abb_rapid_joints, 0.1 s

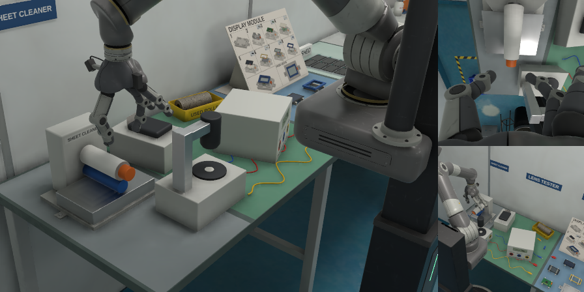R joints -75 46 -54 101 26 65 76, 506 327 231, 1 0 -100, 1 -100 0, 62, tips 0 -44 176, 30 125 157, 0 41 178, -30 124 157. Torso joints 865. Base. Camera -319 1040 769, 53 -70 -47, -78 -62 3
MoveAbsJ [-75.5,46.0,-53.5,101.5,26.1,65.5,75.7], vmax, fine, tool0;
g_MoveTo 61.7;
Set_thumb [0.0,-43.5,175.7];
Set_index [30.3,124.8,156.8];
Set_middle [0.0,41.4,177.9];
Set_ring [-30.3,124.5,156.9];
Set_torso [865.4];
Set_base [0.0,0.0,0.0];

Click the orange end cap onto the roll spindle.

Stop;
